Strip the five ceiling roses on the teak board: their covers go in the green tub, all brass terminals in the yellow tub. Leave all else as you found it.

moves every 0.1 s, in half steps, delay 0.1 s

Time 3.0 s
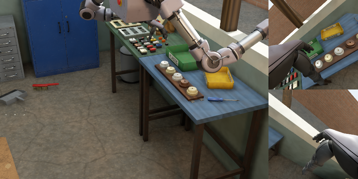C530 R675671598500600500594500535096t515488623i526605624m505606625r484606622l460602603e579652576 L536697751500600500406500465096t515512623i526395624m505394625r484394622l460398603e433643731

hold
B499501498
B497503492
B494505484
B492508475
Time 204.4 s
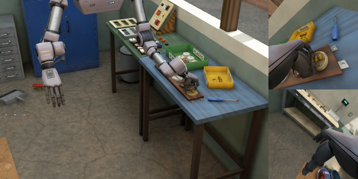C530 R410701585500600500542500409096t515488623i526605624m505606625r484606622l460602603e381683680 L584754688500600500415500447002t515466609i522441611m505457567r489460559l473462554e517692741

L506456508500516500500t504483490i499521484m500499498r500499498l500499498
L515454515500518500500t503487493i499517488m500499498r500499498l500499498
L537462534500518500500t502492496i499513492m500499497r500499498l500499498
L560476557500518500500t502492497i499511493m500499498r500499499l500499499
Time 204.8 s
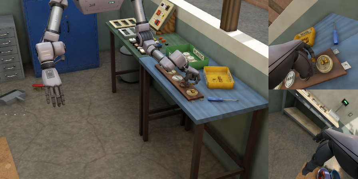C530 R410701585500600500542500409096t515488623i526605624m505606625r484606622l460602603e381683680 L586743691500600500410500457004t515467608i522441610m505456563r488458556l472460551e518695749

L574488574500518500500
L578496579500516500500r500499500
L582500582500516500500
L584500581500516500500
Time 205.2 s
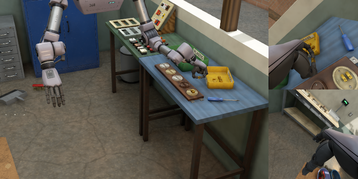C530 R410702585500600500542500409096t515488623i526605624m505606625r484606622l460602603e381683680 L600741705500600500405500468004t515468608i522442610m505455562r488457555l472460550e527696762

L584500583500516500500
L583500584500518500500t503490496i499512493m500500501
L579506581499526498500t503488495i499514491
L573516573499534498500t503486493i499516489
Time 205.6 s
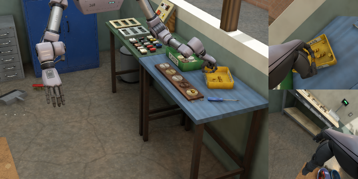C530 R410701585500600500542500409096t515488623i526605624m505606625r484606622l460602603e381683680 L620742725500600500402500483004t515468608i522442610m505455562r488457555l472460550e544690786

L548540549500534500500t503483492i498517488
L525560526500526500500t504481491i499519486
L506564508500516500500t504479489i498521484
L500550500
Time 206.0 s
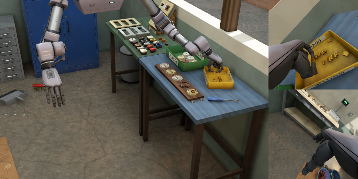C530 R410702585500600500542500409096t515488623i526605624m505606625r484606622l460602603e381683680 L630751734499600501400499504004t515468608i522442610m505455563r488457555l472460550e547687791

L499536498
L499524498t504483492i499518487m500500499
Lt503488495i499514491r500500499
Lt502492497i499511493
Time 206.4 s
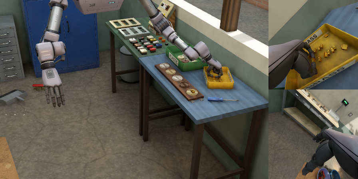C530 R410701585500600500542500409096t515488623i526605624m505606625r484606622l460602603e381683680 L630757734500600500400500506004t515468608i522442610m505455563r488457555l472460550e545688788

L499502503
Lr500500501
hold
hold
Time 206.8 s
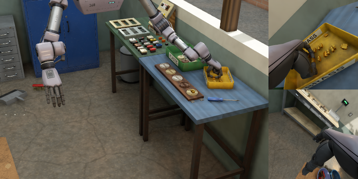C530 R410702585500600500542500409096t515488623i526605624m505606625r484606622l460602603e381683680 L630758734500600500400500506005t515468608i522442610m505455562r488457555l472460550e545689788

hold
Lt501496499i499506497
L502500499500498500500t500500501i500501500
Lt500501500i500499500
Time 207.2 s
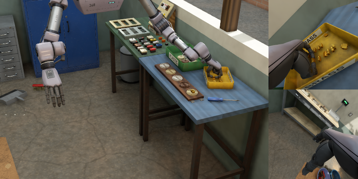C530 R410702585500600500542500409096t515488623i526605624m505606625r484606622l460602603e381683680 L630758734500600500400500506005t515469608i522442610m505455562r488457556l472460550e545689788

L500498500
L498488501t500501499i500499499
L500474500i500499499
L502456499t500505500i500495500m500500501
